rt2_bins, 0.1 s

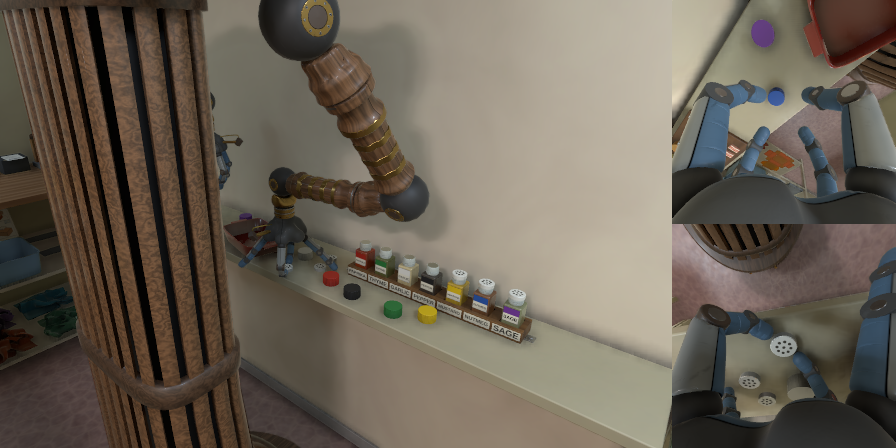R 376 121 860, 0 0 -100, 83 56 0, 47, tips 0 -33 162, 140 0 163, 0 33 162, -146 0 157. L 441 560 1035, 1 0 -100, 0 -100 0, 75, tips 0 47 179, 47 0 179, 0 -47 179, -47 0 179. Base. Camera -485 -783 1531, 71 59 -39, 64 -77 1

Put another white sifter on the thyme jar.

0 128 128 129 128 128 128 217 128 132 128 128 128 128 128 123 128 128 128 128 128 128 128 128 128 128 157 128 128 128 128 128 128 128 128 128 128 128 128 128 128 128
